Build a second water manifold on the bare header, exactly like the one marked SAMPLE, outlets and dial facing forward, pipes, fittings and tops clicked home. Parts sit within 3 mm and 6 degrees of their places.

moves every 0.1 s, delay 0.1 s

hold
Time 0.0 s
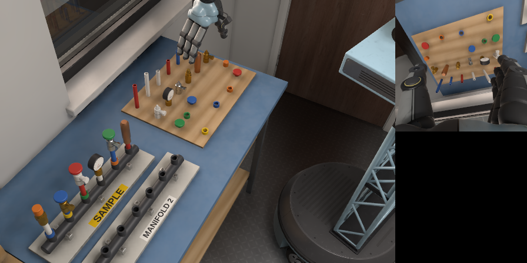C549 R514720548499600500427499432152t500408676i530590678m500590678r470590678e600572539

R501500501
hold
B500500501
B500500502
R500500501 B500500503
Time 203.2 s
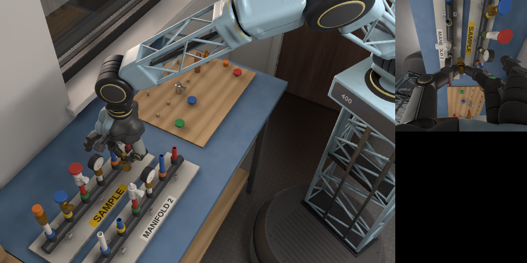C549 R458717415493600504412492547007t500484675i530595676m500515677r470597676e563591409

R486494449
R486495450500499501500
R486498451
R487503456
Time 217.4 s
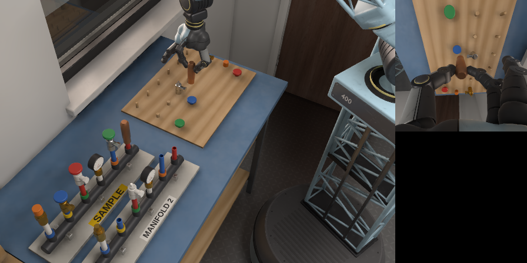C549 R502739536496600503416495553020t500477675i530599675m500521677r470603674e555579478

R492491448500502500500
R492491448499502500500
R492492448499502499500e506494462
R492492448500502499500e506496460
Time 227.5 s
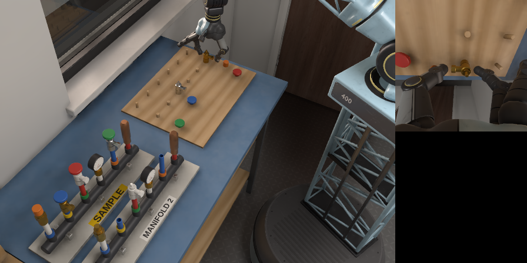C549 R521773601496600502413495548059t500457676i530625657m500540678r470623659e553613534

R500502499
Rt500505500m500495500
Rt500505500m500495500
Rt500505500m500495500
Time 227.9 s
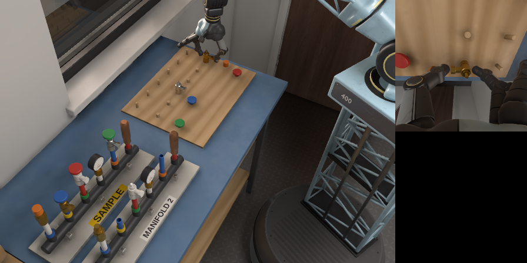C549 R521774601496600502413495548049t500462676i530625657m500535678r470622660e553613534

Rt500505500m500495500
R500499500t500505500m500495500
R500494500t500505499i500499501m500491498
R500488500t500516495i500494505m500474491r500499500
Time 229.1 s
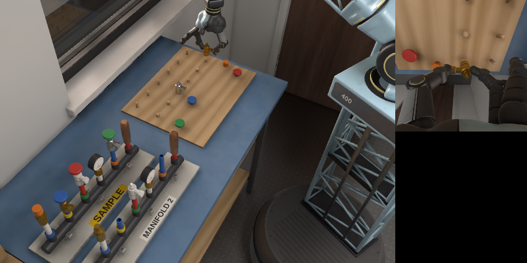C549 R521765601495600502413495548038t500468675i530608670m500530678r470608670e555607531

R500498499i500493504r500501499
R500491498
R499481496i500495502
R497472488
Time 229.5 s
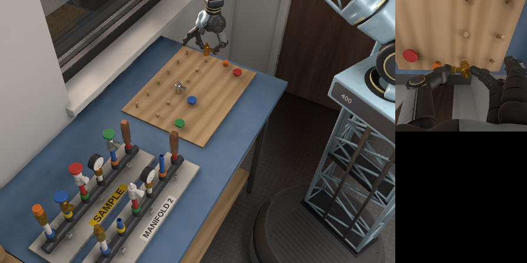C549 R521763601496600502413495548038t500468675i530601674m500530678r470603673e556604529

R494468479i500497501
R490468469i500496502
R487471461
R486476454
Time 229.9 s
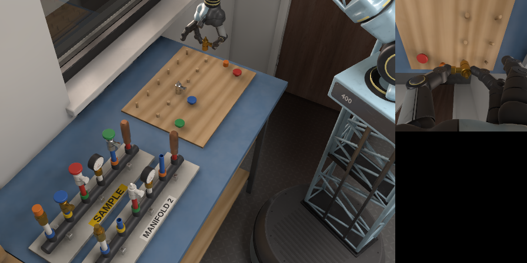C549 R517750590495600502413495548038t500468675i530596676m500530678r470603673e557592518

R485481451
R484485450
R484487450
R484488449500499499500e496487460
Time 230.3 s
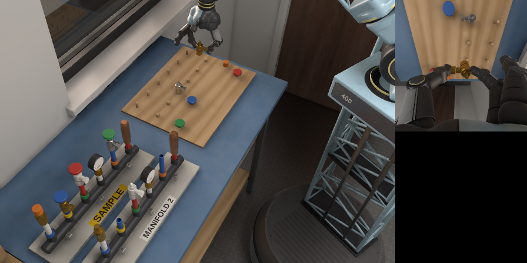C549 R511742569495600503413495548038t500468675i530594677m500530678r470603673e557584502

R485489449e497489460
R484490449e499489463
R485490450e500490465
R484489450e502491464
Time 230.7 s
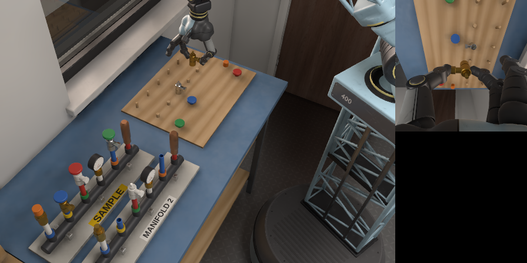C549 R504737546496600503412495548038t500468675i530594677m500530678r470603673e556579485

R484490449e503492464
R484490449e503493465
R484490449
R485490449
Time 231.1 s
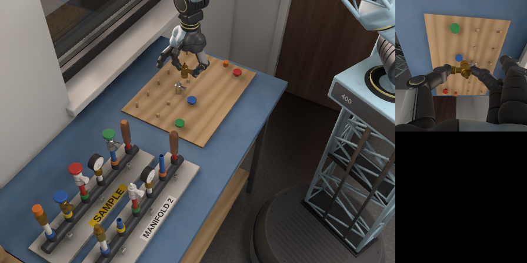C549 R498733524496600503412495548038t500468675i530594677m500530678r470603673e558576469

R484490449
R484489449
R484489450
R484490450
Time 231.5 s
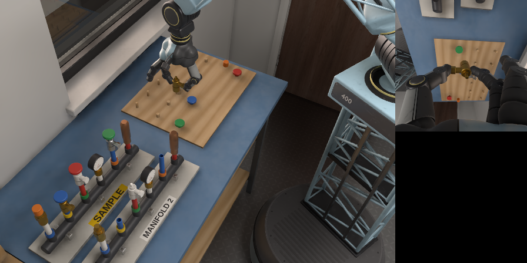C549 R491728501496600503412495548038t500468675i530594677m500530678r470603673e561574455

R484490450500499500500
R484490449
R484489449
R485490449e506503469
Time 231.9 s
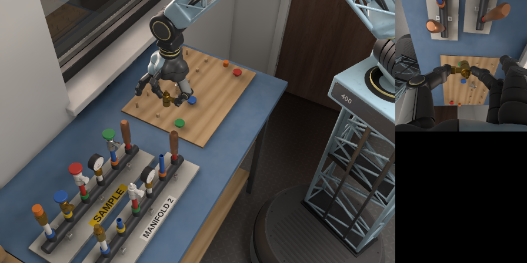C549 R484724479496600503412495547038t500468675i530594677m500530678r470603673e564574442

R484490450
R484490449
R484490449
R484492450
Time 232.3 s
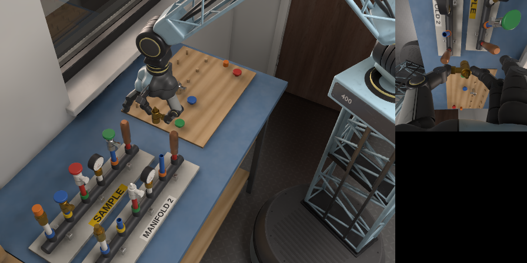C549 R478720457496600503412495547038t500468675i530594677m500530678r470603673e566576430

R484493449
R484494449
R484495449
R484498449500499500500
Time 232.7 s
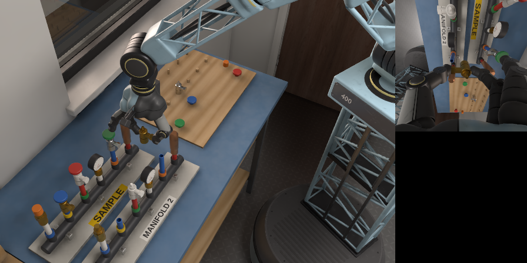C549 R471717434496600503412495547038t500468675i530594677m500530678r470603673e567580419

R483501448
R484505449e496521474
R484509450
R485517452500500501500
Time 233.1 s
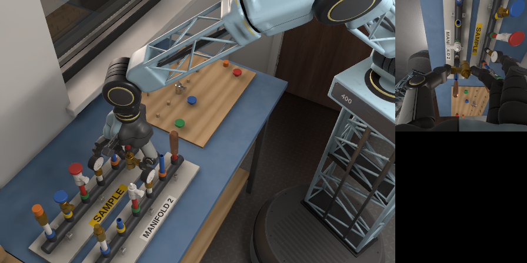C549 R464718412496600503411495546038t500468675i530594677m500530678r470603673e565589408

R486523458
R489528466
R492531475
R496531485
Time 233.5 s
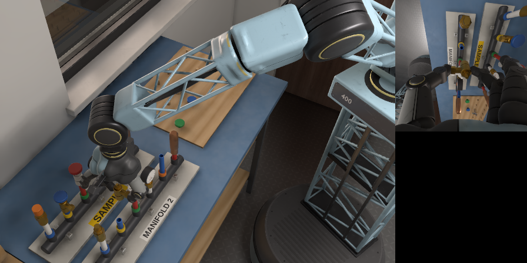C549 R459729394496600504412495546038t500468675i530594677m500530678r470603673e560602401

R497528492
R499522497
R500516499
R500509500
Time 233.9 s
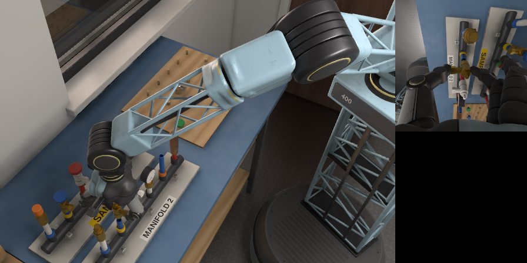C549 R458740391496600503412495546038t500468675i530594677m500530678r470603673e558608399

hold
hold
hold
R500499500
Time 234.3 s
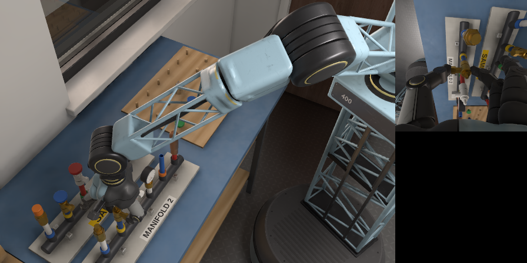C549 R458742391496600503412495546038t500468675i530594677m500530678r470603673e557608399

hold
hold
R500499501
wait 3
R499504500
R499508500500499500500
R499508500
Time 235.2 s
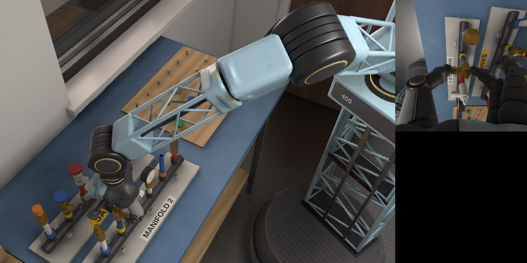C549 R458743391496600503412495546038t500468675i530594677m500530678r470603673e556610399

R500506500
R500506500
R500507500
R500508500
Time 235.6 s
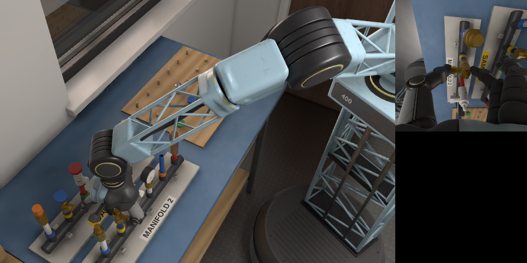C549 R457746391496600503411495546038t500468675i530594677m500530678r470603673e556611399

R500509500
R500509500
R500510501
R500510500
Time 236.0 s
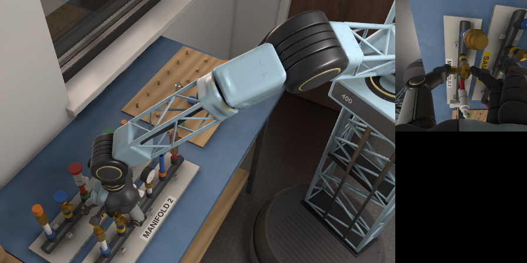C549 R457749391496600503411495546038t500468675i530594677m500529677r470603673e555613399

R500511500
R500514500
R500516501
hold
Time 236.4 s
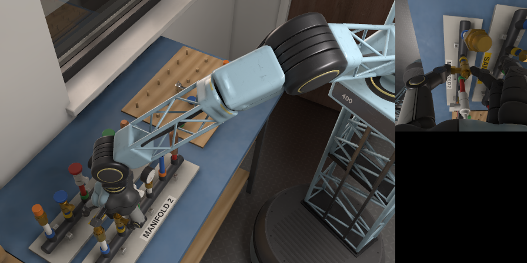C549 R457751391495600503411494546038t500467675i530594677m500529677r470603673e554614399

R500512501
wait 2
R500505501
R500499501
R500497500
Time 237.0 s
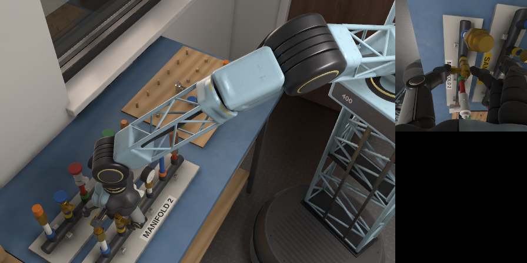C549 R457751391496600503411495546038t500467675i530594677m500529677r470603673e555614399

R500496500
hold
hold
Rt500486500m500510500
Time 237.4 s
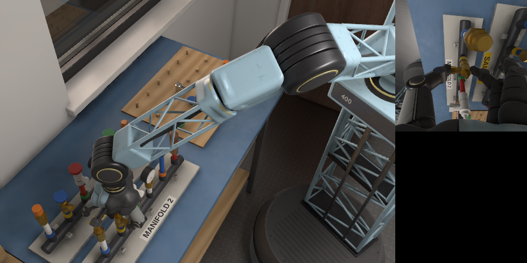C549 R457750391496600503411495546038t500467675i530594677m500529678r470603673e554613399

Rt500479499m500512500
R500497500t500479499
Rt500487499m500513500
Rt500502500m500504500
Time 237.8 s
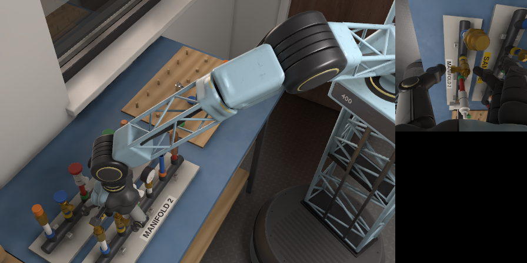C549 R457749391496600503411495546069t500449675i530594677m500541678r470603673e555613399

Rt500507501m500500501
Rt500508501
hold
Rt500503501
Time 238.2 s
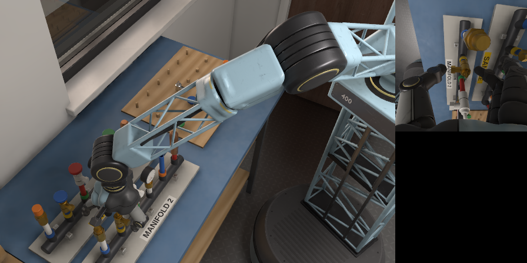C549 R457750391496600503411495546062t500456675i530594677m500541678r470603673e555613399

Rm500499500
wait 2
R500493500
R500483500
R501471501e509484501
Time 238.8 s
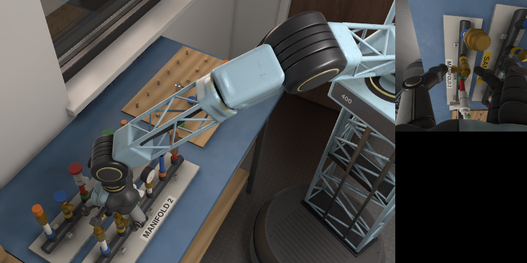C549 R457748391496600503411495546060t500457676i530594677m500541678r470603673e556611399

R502463504e511479502
R506458512e514471507
R511458522e515466513
R516465533e515465517
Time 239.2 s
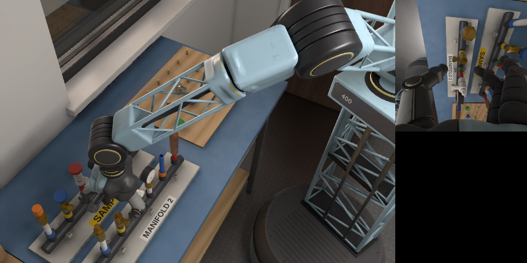C549 R459731394495600503411494546060t500457676i530594677m500541678r470603673e562599402

R520474541500499499500e514466519
R523485546e512470520
R524492548500499499500e510474521
R524498548
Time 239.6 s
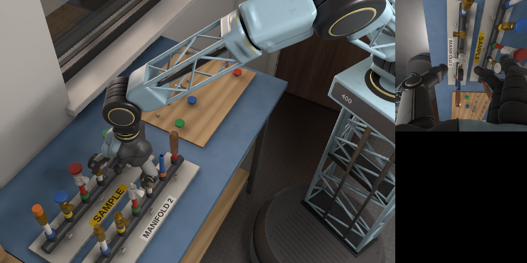C549 R468721412495600502411495545060t500457676i530594677m500541678r470603673e567585412

R524501548500499500500
R525504547500498499500
R525506548
R524508547501499499500
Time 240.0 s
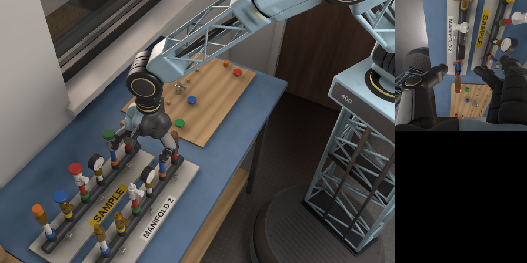C549 R478722433495600502410495542060t500457676i530594677m500541678r470603673e569577422

R524509547501499500500
R524510547500499500500
R524510547
R524510548500499500500
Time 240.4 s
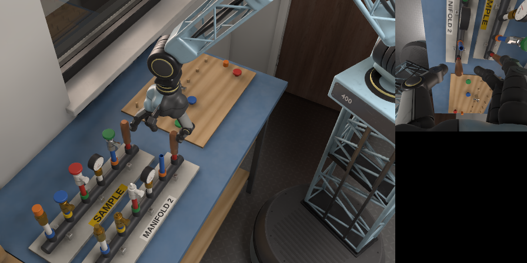C549 R488726454495600502409495541060t500457676i530594677m500541678r470603673e568572434

R524510547
R524509547500499499500e497496525
R524510547500499499500
R524510547501499500500
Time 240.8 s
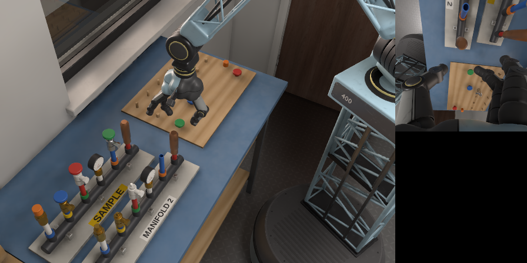C549 R499731475496600502408495540060t500457676i530594677m500541678r470603673e567570447

R524509547
R524509547500499500500
R524510547
R524510547500499500500
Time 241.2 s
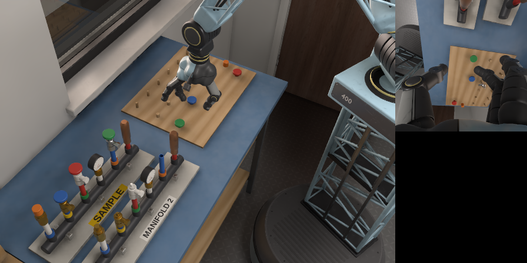C549 R509735496495600502408495538060t500457676i530594677m500541678r470603673e566569462

R524510547500499500500
R525510547500499500500
R524510547500499500500
R524509547500499500500
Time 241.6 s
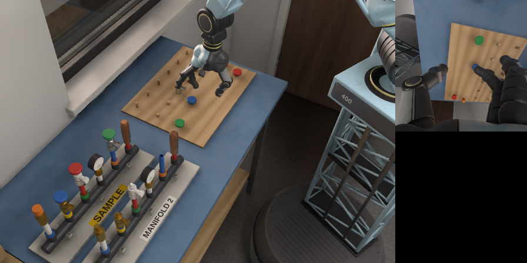C549 R519740517495600502407495536060t500457676i530594677m500541678r470603673e566570480

R524510546500499500500
R524510547500499500500
R524510547500499500500
R524510547
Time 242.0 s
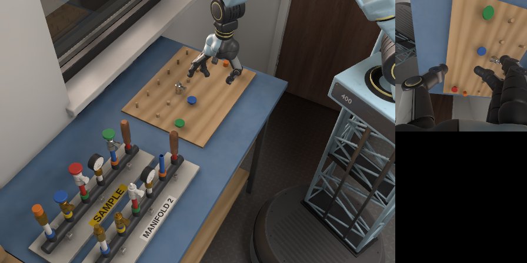C549 R529744538495600501406495535060t500457676i530594677m500541678r470603673e568572498

R524510547500499500500
R524512547
R523515546501499500500e506514536
R522518544501499500500e505516536
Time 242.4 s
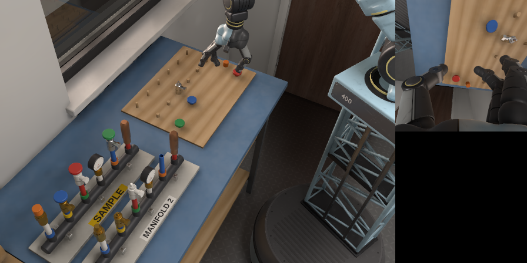C549 R540749558495600501406495533060t500457676i530594677m500541678r470603673e571577515

R521521540500499500500
R518523536
R515526529
R511526519501499500500
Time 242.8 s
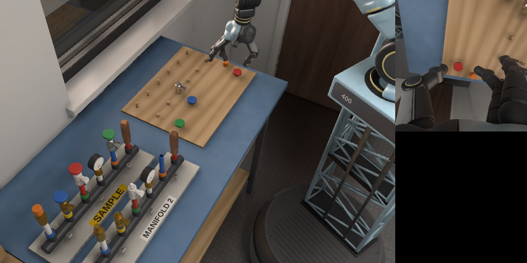C549 R548759576496600501405495532060t500457676i530594677m500541678r470603673e573586532

R507525512
R504521507
R501516503
R501508501
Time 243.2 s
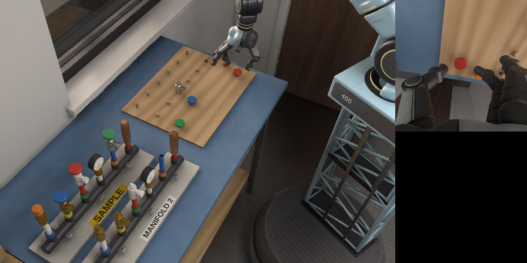C549 R550769581496600501405495531060t500457676i530594677m500541678r470603673e572594539

R500502499
R500500499
hold
hold
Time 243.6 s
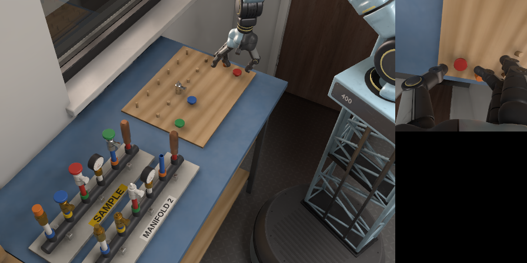C549 R550771581495600502405495531060t500457676i530594677m500541678r470603673e572594540

hold
hold
R501500500
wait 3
R500506500t500504500i500530480m500496500r500522483
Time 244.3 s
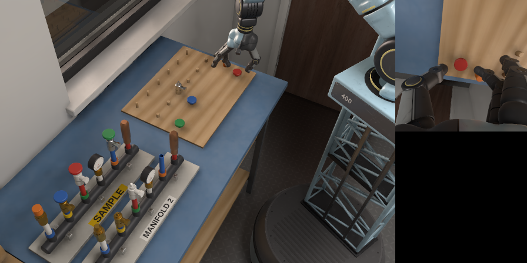C549 R551771581495600502405495531060t500457676i530594677m500541678r470603673e572594540

R500512500t500504499i500529481m500493499r500521484
R500513500t500514497i500519488m500479495r500515488
R500511500t500502500i500510492m500499500r500510492
R500506500
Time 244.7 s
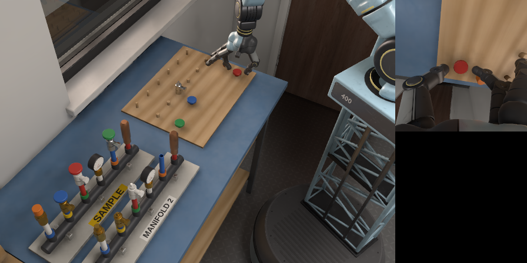C549 R551775581496600502405495531041t500464675i530620660m500528676r470618663e571598543

Ri500504497
hold
Rr500504497
R500500500t500502500m500498500r500502498
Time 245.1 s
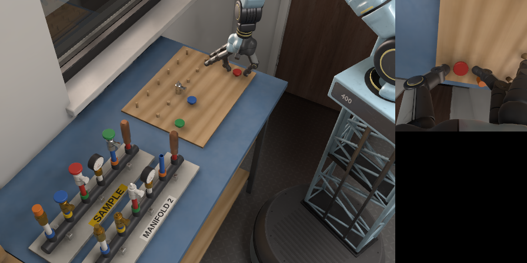C549 R551776581495600502405495531051t500462676i530625656m500536678r470623659e571598543

R500501500t500505500m500495500
R500502501r500501499
R500502501t500505500m500495500
Rt500505500m500495500
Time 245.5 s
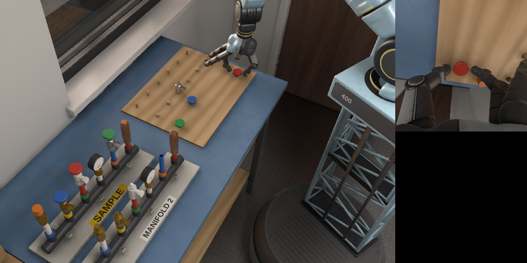C549 R551777581495600502405495532043t500466676i530625657m500532678r470624657e571599543

Rt500505500m500495500
Rt500505500m500495500
Rt500501500m500495500
R500499499t500510497i500498502m500484495r500497503
